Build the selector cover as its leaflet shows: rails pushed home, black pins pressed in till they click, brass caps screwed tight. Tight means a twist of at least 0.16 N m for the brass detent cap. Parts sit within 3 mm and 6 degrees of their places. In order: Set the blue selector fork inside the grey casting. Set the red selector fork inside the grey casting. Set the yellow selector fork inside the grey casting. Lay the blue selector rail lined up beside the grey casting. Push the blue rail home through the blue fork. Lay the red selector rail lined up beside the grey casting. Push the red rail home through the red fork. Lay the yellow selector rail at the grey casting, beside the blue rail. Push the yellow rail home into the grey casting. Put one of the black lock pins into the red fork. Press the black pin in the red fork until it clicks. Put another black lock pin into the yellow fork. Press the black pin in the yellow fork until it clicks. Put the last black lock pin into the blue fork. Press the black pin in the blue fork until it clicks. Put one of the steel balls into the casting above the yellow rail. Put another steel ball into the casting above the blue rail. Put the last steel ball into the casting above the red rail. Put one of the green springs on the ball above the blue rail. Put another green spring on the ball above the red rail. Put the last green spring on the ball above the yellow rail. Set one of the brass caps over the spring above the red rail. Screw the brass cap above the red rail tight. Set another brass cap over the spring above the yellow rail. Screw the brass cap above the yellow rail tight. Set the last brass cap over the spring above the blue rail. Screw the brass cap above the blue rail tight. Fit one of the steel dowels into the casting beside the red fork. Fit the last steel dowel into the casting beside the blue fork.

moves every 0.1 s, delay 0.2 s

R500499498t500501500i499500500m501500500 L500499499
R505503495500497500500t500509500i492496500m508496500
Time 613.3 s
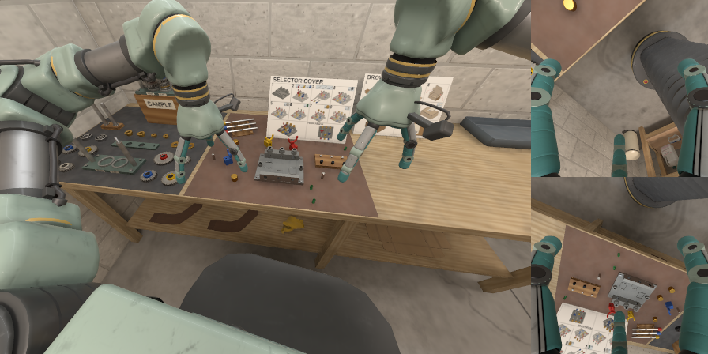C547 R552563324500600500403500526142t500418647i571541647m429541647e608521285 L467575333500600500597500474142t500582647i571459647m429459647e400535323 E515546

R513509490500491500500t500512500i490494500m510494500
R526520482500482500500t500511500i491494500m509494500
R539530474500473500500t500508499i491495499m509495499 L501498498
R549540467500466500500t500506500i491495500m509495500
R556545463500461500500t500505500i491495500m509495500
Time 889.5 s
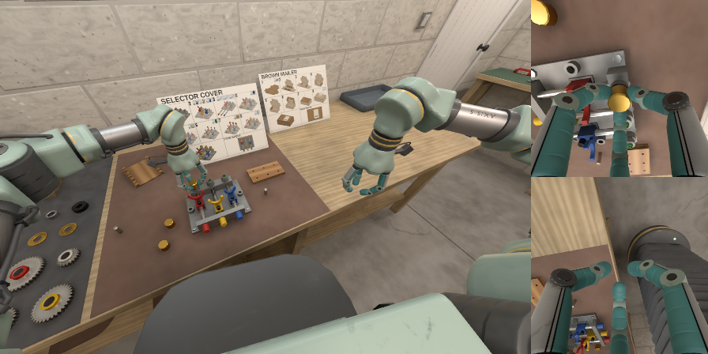C547 R565599333500600500473500404024t500480647i517510647m483510647e627545298 L435622357500600500437500578022t500519646i517490646m483491645e396553299 E488546

L503498498500576499500
L503498497500576499500
L503498497500576499500
L502498497500576499500
L502499497499576499500i471519479m529515480
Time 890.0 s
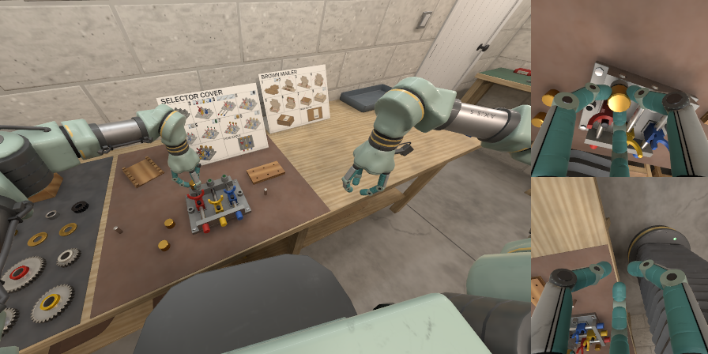C547 R565599333500600500473500404024t500480647i517510647m483510647e627545298 L435622357499600500536500593022t500519646i517490646m483490645e397548299 E488546

L502498497499576500500
L502498497499576500500
L501498497500576500500
L501498497499576499500
L500498497499576499500
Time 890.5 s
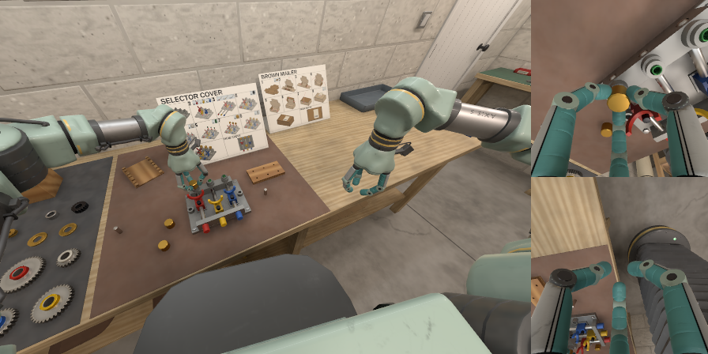C547 R565599333500600500473500404024t500480647i517510647m483510647e626545298 L436622356499600500599501515022t500518645i517490646m484490645e397545299 E488546

L500499497499576499500t500482491i477515485m522513486
L500499498499576499500t500494497i491505496m508505496
L500499498500572500500t500501500i501500500m500499500
L500499498500553500500t500502500i502500500m499499500
L500499498500530500500t500503500i503500500m498498500
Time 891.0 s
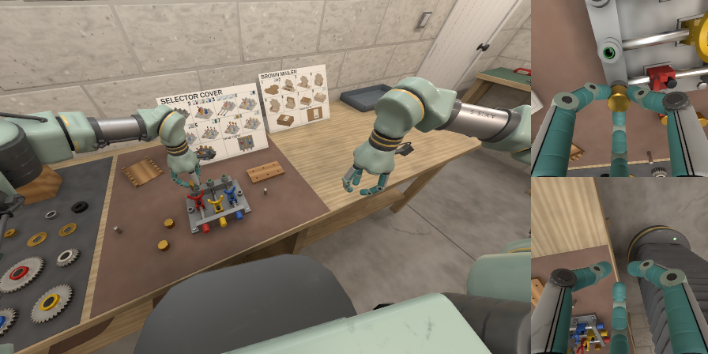C547 R565599333500600500473500404024t500480647i517510647m483510647e626545298 L435622356500600500562500422023t500518646i517490646m483490646e398543299 E488546

Lt500504500i503499500m498498500
Lt500503500
hold
Lt500501500i502499500
Lt500502501m499500500
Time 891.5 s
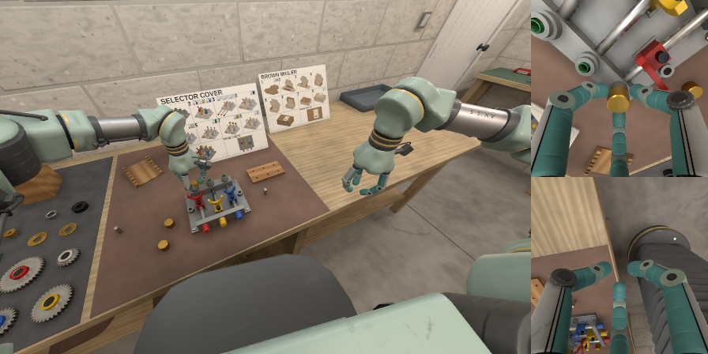C547 R565599333500600500473500404024t500480647i517510647m483510647e626545298 L435622356500600500520500402032t500523646i521488647m479487646e398542299 E488546

Li501499500
L498499499t500502501
Lm499500500
Lt500501500
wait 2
L499499498500477500500
L499499498500453500500
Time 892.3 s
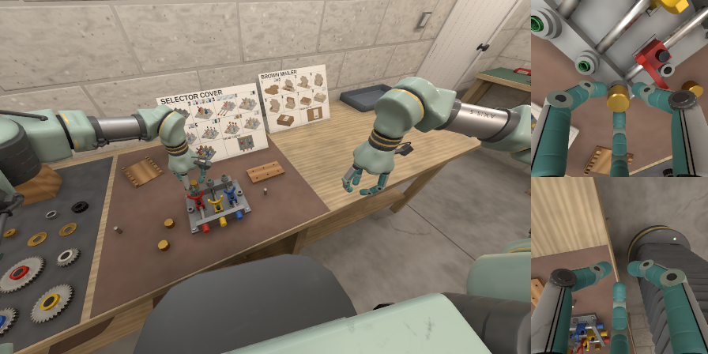C547 R565599333500600500473500404024t500480647i517510647m483510647e626545298 L435622356500600500521500402036t500526647i523487647m478487646e398542299 E488546

L499499499501433500500
L499498499501426500500
L499498499501424500500
L499498499500424500500
L499499499500424500500
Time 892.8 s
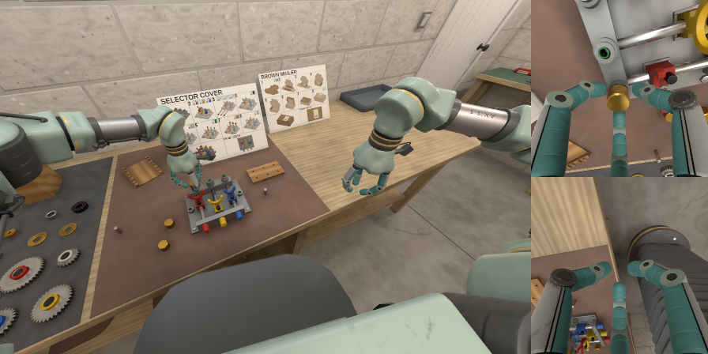C547 R565599333500600500473500404024t500480647i517510647m483510647e626545298 L435622356500600500564500423036t500526647i523487647m477487646e398543299 E488546

L499499500500424500500
L500499499500424500500e499511500
L499498499501423500500
L499498499501423500500
L499498499500423500500
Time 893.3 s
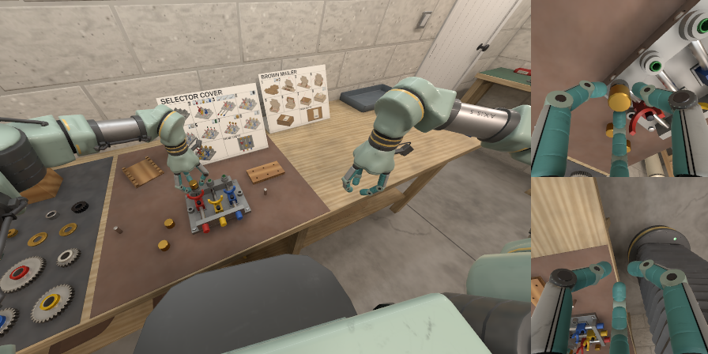C547 R565599333500600500473500404024t500480647i517510647m483510647e626545298 L435622356500600499596500528036t500526647i523487647m477487646e397545299 E488546

L500499499500424500500
L500498499500424500500
L500499498500424500500
L499499498500424500500
L499499498500424500500
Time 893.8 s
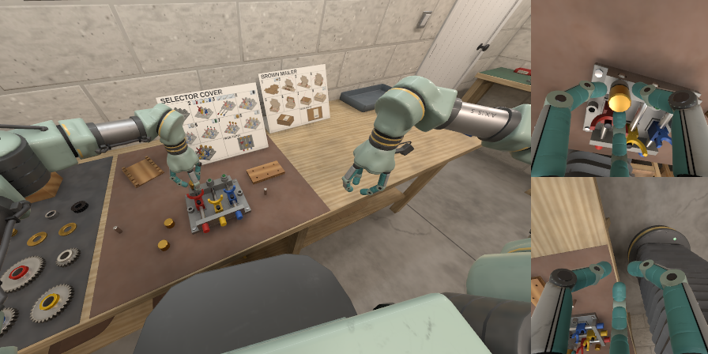C547 R565598333500600500473500404024t500480647i517510647m483510647e626545298 L435621357500600500522500598036t500526647i523487647m477487646e396549299 E488546

L499499499500424500500
L499499499500424500500
L499499499500423500500
L499499499500423500500
L500499498500423500500e502517501
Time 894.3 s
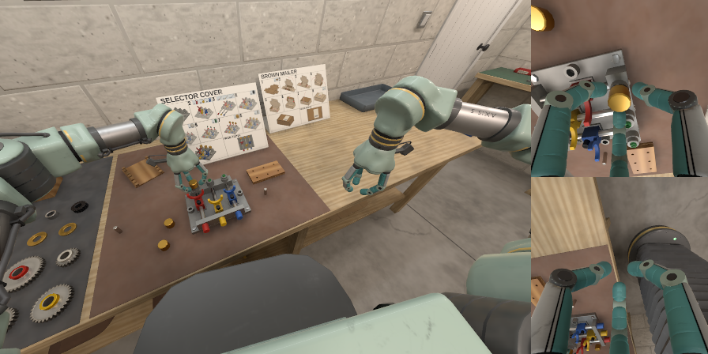C547 R565598333500600500473500404024t500480647i517510647m483510647e626545298 L435621357500600500434500575036t500526647i523487647m477487646e395553298 E488546

L500499498500424500500
L500499498500424500500t500496500i496502500m503502500
L499499499500424500500t500495500i495503500m504502500
L499499499500428500500t500495500
L499499499500447500500t500495500i495503500m504502500
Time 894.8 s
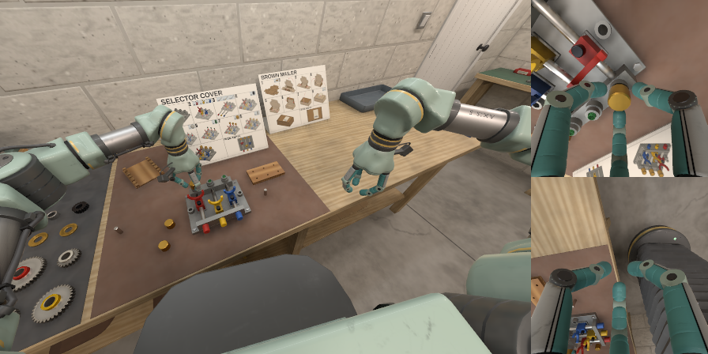C547 R565599333500600500473500404024t500480647i517510647m483510647e626545298 L435622357500600500402500478036t500526647i523487647m478487646e395559298 E488546

L499499499500470500500t500495500i499500500m504502500
Lt500500499m504502500
Lt500494497i491505496m506504497
Lt500485492i478512488m516511490
Lt500481491i474514485m521513487
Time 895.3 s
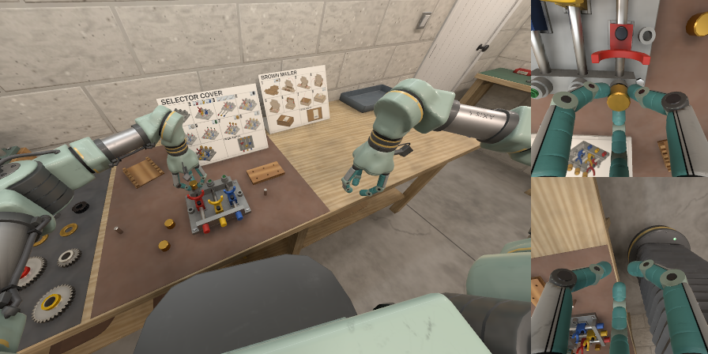C547 R565600333500600500473500404024t500480647i517510647m483510647e626546298 L435622357500600500446500416026t500520647i520489648m483489647e395563298 E488546

L500498498500513500500m520513487
L499498498500535500500
L499498498500557500500
L499498499500570500500i478514486
L499498499500574500500
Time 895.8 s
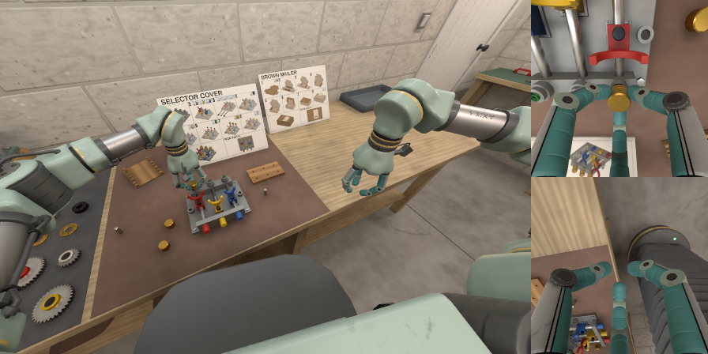C547 R565600333500600500473500404024t500480647i517510647m483510647e626546298 L435622357500600500437500423023t500519646i517490647m483491646e395562298 E488546

L499498499500576500500
L499498499500576499500m522511487
L499498498500576499500t500481491i477516485m523511486
L499498498500576499500t500479489i474517482m526513483
L499498498501576500500t500480490i475517483m525513484
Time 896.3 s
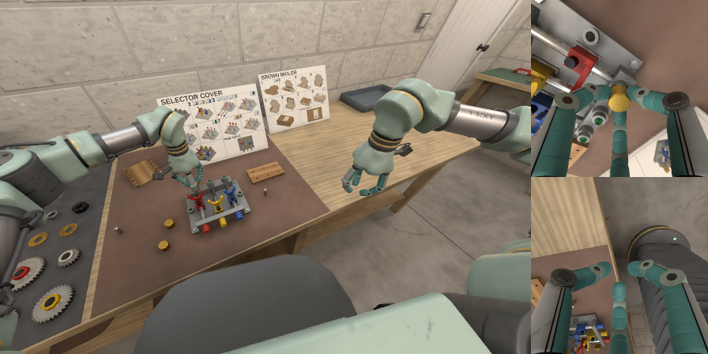C547 R565600333500600500473500404024t500480647i517510647m483510647e626546298 L435622357500600500401500512023t500519646i517490647m483491646e395557298 E488546

L499498498501577500500t500479489i474517482m526514483
L499498498500577500500t500477488i471519479m528515481
L499498499500577500500t500479489i474517482m526513483
L499498499500576500500t500477487i472519479m529515480
L499498499500576500500t500476487i471520478m530515479
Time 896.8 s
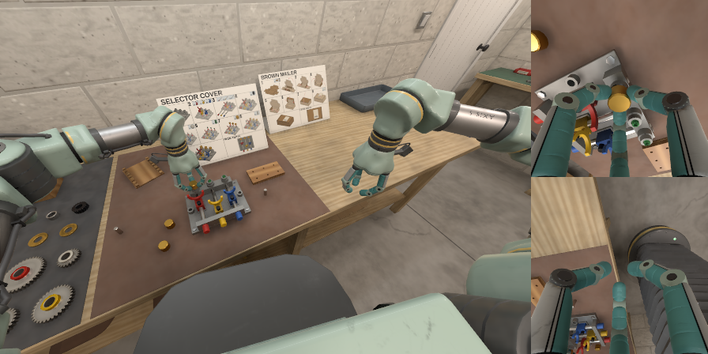C547 R565600333500600500473500404024t500480647i517510647m483510647e626546298 L435622356500600500462500592022t500519646i516490647m483491646e395552298 E488546

L499498499500576500500
L499498499500576500500
L498498499500577499500
L498498499500577499500
L498498499500577500500
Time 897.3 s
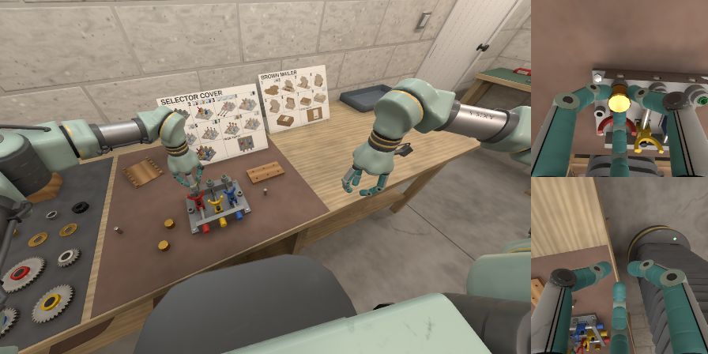C547 R565600333500600500473500404024t500480647i517510647m483510647e626546298 L435623357500600500562500579022t500519646i517491646m483490646e396548299 E488546

L499498499500576500500
L499498499500576500500
L499498499500576500500
L499498499500576500500
L499498499500576500500t500487494i484511491m516508491
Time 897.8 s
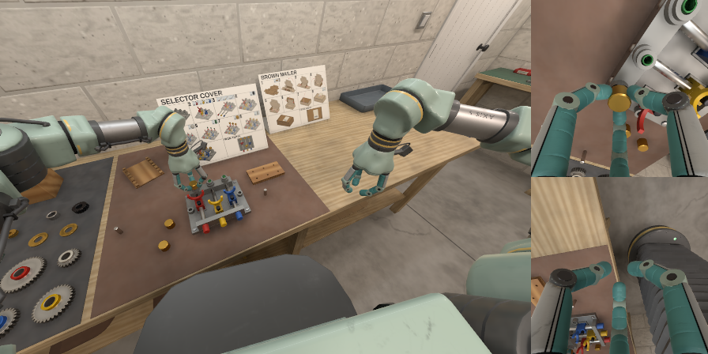C547 R565600333500600500473500404024t500480647i517510647m483510647e626546298 L435623357500600500599500485022t500519646i517491646m483490646e397545299 E488546

L499498499500577499500t500499500i499500500m500500501
L499498499500564499500t500501500i501499500m499499500
L499498499500542500500t500502500i502499500m498499500
Lt500503499i503499499m498498499
Lt500504499i505498499m496497499
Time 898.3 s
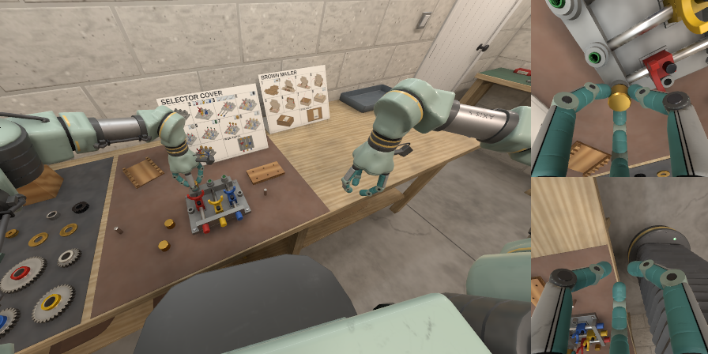C547 R565600333500600500473500404024t500480647i517510647m483510647e626546298 L435622357500600500537500407026t500521647i518489647m482490647e398543299 E488546

Lt500504500m497498501
Li502498500m497499501
L500499498500496499500
L500499498500476499500m499500500
L499499498500453500500
